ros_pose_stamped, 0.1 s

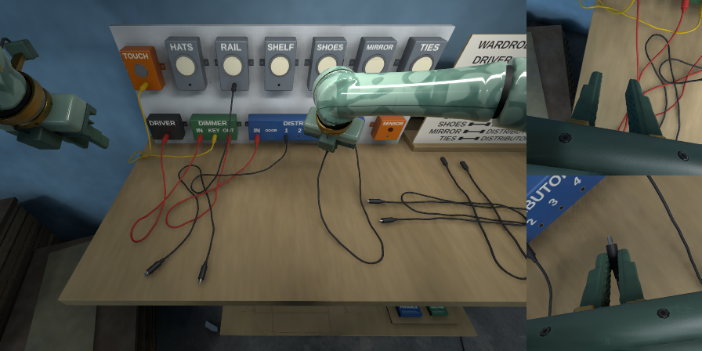R 624 -162 106, 46 -19 -86, -43 -90 -3, 10. L 510 316 205, 52 0 -86, 0 -100 0, 27. Base. Head 0 45. Camera 157 0 470, 71 0 -71, 0 -100 0
right_pose: {position: {x: 0.6238, y: -0.1625, z: 0.1064}, orientation: {x: 0.941, y: -0.217, z: 0.256, w: 0.043}}
right_gripper: {position: 0.0102}
left_pose: {position: {x: 0.5097, y: 0.3164, z: 0.2053}, orientation: {x: -0.963, y: 0.000, z: -0.268, w: 0.002}}
left_gripper: {position: 0.0271}
base: {forward: 0.0000, left: 0.0000, turn_left: 0.000}
head: {pan: 0.002, tilt: 0.786}

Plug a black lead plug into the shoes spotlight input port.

right_pose: {position: {x: 0.6254, y: -0.1686, z: 0.1708}, orientation: {x: 0.953, y: -0.156, z: 0.259, w: 0.028}}
right_gripper: {position: 0.0000}
left_pose: {position: {x: 0.5098, y: 0.3163, z: 0.2052}, orientation: {x: -0.963, y: 0.000, z: -0.268, w: 0.002}}
base: {forward: 0.0002, left: 0.0000, turn_left: 0.000}
